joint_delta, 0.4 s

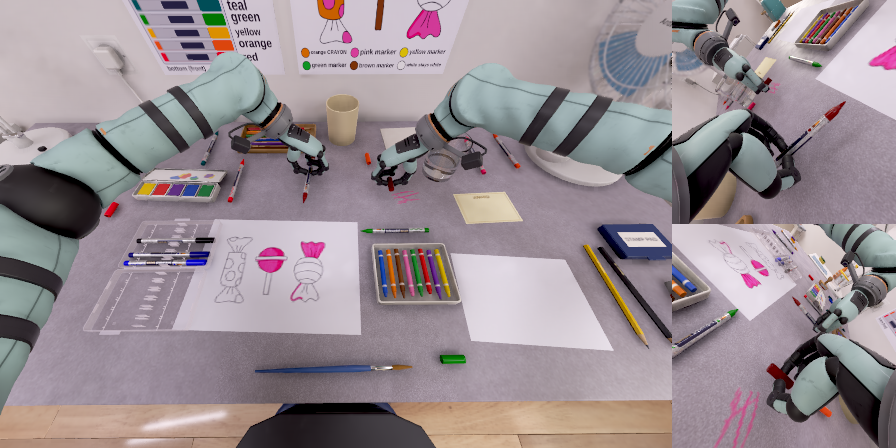R joints 104 62 -77 86 140 -69 -31, 622 -115 30, 0 0 -100, 5 100 0, 1, tips 15 29 90, 16 48 91, 5 37 56. L joints 99 45 -61 69 134 -84 -27, 653 54 30, 0 0 -100, 4 100 0, 0, tips 15 -29 89, 16 -46 91, 6 -37 55. Torso joints 63. Base. Head 0 33. Camera 291 -1 385, 55 0 -84, 0 -100 0

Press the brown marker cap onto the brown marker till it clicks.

R527500512640527465496499t501506498i501494497m500500498 L524587450689345657780499t501495498i501504498m500500498 T501 B500500500
